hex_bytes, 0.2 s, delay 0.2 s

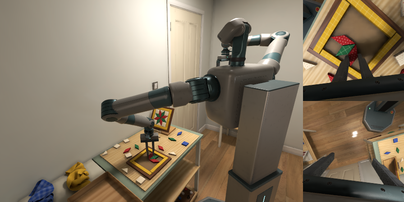R 630 231 1313, 0 100 0, -92 0 -39, 128. L -51 725 914, 0 100 0, -100 0 -5, 30. Base. Camera 763, -2 32 95, 100 6 0

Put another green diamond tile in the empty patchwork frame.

8008008008008008000007FE7FB7FB800800800A68800800800
